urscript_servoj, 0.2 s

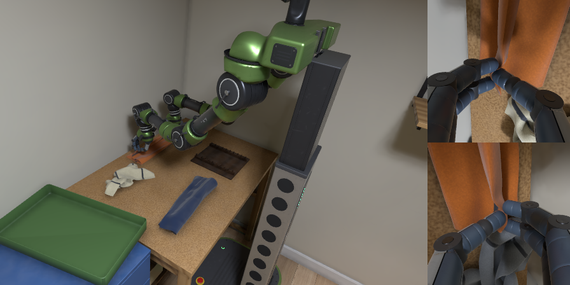R joints -3 29 65 1 -109 4, 666 -189 66, 41 -1 -91, 91 0 41, 0, tips 0 -1 143, 12 13 145, -12 12 145. L joints -17 33 57 5 -105 18, 665 49 67, 41 0 -91, -91 0 -41, 0, tips 0 1 144, 12 -9 147, -12 -10 145. Torso joints 688. Base. Camera -218 998 939, 37 -77 -52, -86 -50 13
servoj([-0.0598, 0.4991, 1.1289, 0.0130, -1.9028, 0.0661]) # right
rq_move(255) # right
set_thumb([0.000, -0.001, 0.143]) # right
set_index([0.012, 0.013, 0.145]) # right
set_middle([-0.012, 0.012, 0.145]) # right
servoj([-0.2997, 0.5777, 1.0003, 0.0831, -1.8335, 0.3101]) # left
rq_move(255) # left
set_thumb([0.000, 0.001, 0.144]) # left
set_index([0.012, -0.009, 0.147]) # left
set_middle([-0.012, -0.010, 0.145]) # left
set_torso([0.688])
set_base([0.000, 0.000, 0.0000])

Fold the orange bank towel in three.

servoj([-0.0628, 0.4070, 1.3242, 0.0108, -1.9390, 0.0694]) # right
set_thumb([0.000, 0.017, 0.133]) # right
set_index([0.012, -0.002, 0.139]) # right
set_middle([-0.012, -0.003, 0.139]) # right
servoj([-0.3155, 0.4816, 1.2083, 0.0664, -1.8813, 0.3292]) # left
set_thumb([0.000, -0.018, 0.132]) # left
set_index([0.012, 0.011, 0.137]) # left
set_middle([-0.012, 0.004, 0.139]) # left
set_base([0.000, 0.000, 0.0002])
